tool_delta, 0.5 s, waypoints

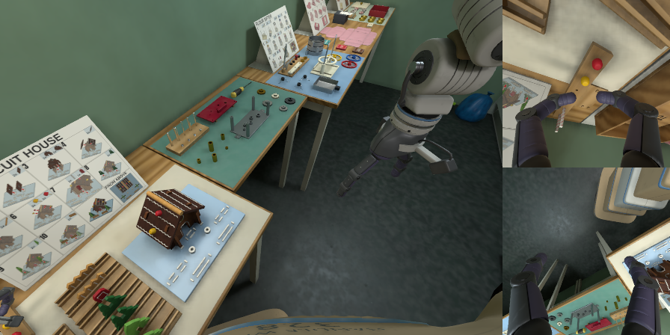R 247 363 277, 0 100 0, -93 0 -37, 123, tips 0 -70 146, 0 70 147. L -582 618 59, -36 93 0, -1 -1 -100, 28, tips 0 22 130, 0 -22 131. Base. Camera 674, 0 76 65, 100 0 0

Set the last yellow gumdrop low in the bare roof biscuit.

R500500500500500500499t500500500 L506499538501499501501t500500500i500500500 B500500500
